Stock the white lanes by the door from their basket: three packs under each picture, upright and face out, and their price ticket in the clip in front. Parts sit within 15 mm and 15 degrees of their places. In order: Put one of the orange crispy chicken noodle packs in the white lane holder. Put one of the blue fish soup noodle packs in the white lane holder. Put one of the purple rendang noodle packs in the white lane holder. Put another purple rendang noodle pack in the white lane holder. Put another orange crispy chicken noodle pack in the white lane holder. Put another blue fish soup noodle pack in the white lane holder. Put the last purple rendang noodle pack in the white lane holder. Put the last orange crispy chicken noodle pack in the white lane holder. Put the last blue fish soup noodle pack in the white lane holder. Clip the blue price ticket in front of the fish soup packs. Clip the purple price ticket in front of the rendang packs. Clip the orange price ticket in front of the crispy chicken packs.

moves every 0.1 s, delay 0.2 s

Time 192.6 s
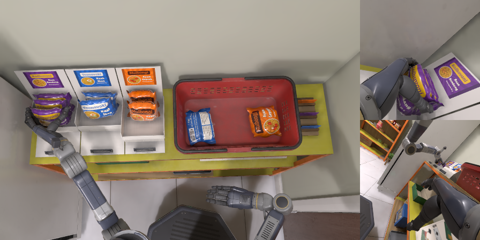C574 R537834260451587507414450512096t516482620i521611621m504612623r488612619l472610598e548809193 L379780337497520598600496504096t515521618i521385619m504385620r487386617l472386595e441808229

Lr506483490l498496496
hold
Ll497496495
Lr506483489
Ll498495495
hold
Ll498495495
Lr507483490l498495495
hold
Ll498495495
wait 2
Lr506485490
Ll499496495
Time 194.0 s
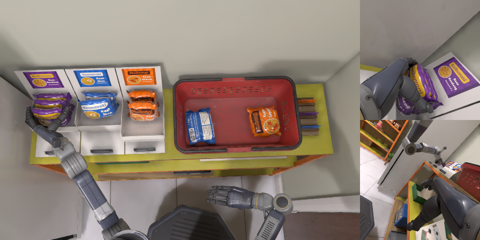C574 R537834260450587507414450512096t516482620i521611621m504612623r488612619l472610598e548809193 L379780337497520598600496504096t515521618i521385619m504385620r488383616l470384593e441808229

Lr503492494l502495494
Lr501497497l502493493
Lr500499499l503492491
Lr498501500l503491491
Lr497502501l503490490
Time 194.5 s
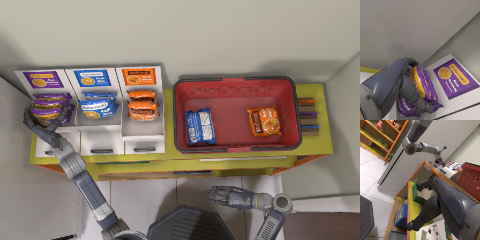C574 R537834260450587507414450512096t516482620i521611621m504612623r488612619l472610598e548809193 L378779337496520598600498504096t515522618i521385619m506385620r494372609l466388597e441808229

Lr497504502l504490489
Lr496504503l504489488
Lm499499500r496505504l505489488
Lr495506504
Lm499499500r495509506l506489488
Lr495509505l507489487
Lt501500500r494507504
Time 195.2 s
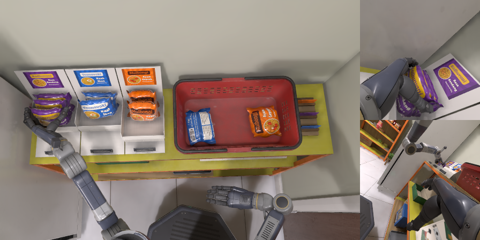C574 R537834260450587507414450512096t516482620i521611621m504612623r488612619l472610598e548809193 L378779337496520598600498504096t515521618i521385619m505385620r492379613l466388597e441808229

Lt500499500r494504502l508488487
Lr494500500l508489487
Lt499500500r496498499
Lr499497499l507491488
Lr500497499l506490488
